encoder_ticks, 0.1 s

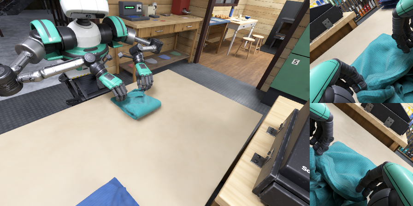R joints 83 53 -73 135 36 -73 70, 494 -51 857, 19 16 -97, 95 24 22, 24, tips 15 27 125, 21 66 125, 4 66 126, -13 66 121, -28 69 110. L joints 72 58 -61 136 37 -71 63, 497 86 856, 19 -16 -97, -95 23 -22, 26, tips 15 -27 124, 21 -67 125, 4 -68 125, -12 -68 121, -28 -69 110. Torso joints 141. Base. Camera 1045 -430 1331, -51 61 -61, 71 69 9
2990,2646,1218,3581,2457,1221,2850,24,15,27,125,21,66,125,4,66,126,-13,66,121,-28,69,110,2862,2703,1354,3596,2474,1237,2762,26,15,-27,124,21,-67,125,4,-68,125,-12,-68,121,-28,-69,110,141,0,0,2048

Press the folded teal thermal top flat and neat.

3017,2604,1227,3532,2540,1185,2818,32,15,24,125,21,69,125,4,69,125,-13,70,121,-28,72,110,2908,2661,1345,3545,2557,1195,2735,37,15,-21,124,21,-72,125,4,-72,125,-12,-72,121,-28,-75,110,142,0,0,2048
